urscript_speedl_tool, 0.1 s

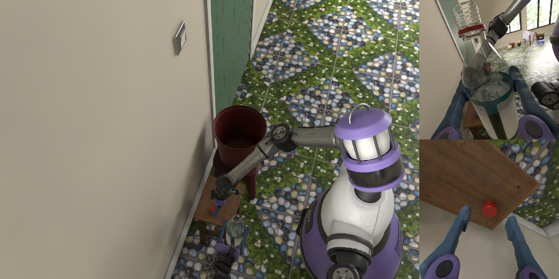R -43 1766 824, -21 98 0, -2 0 -100, 70. L 41 1495 606, 34 0 94, 94 0 -34, 75. Camera 2177, -3 83 56, 100 4 0

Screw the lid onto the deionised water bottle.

speedl(in_tool([0.002, 0.002, 0.103, 0.00, 0.00, 0.00]), a=5) # right
rq_move(78) # right
speedl(in_tool([0.000, 0.000, 0.000, 0.00, 0.00, 0.00]), a=5) # left
rq_move(87) # left
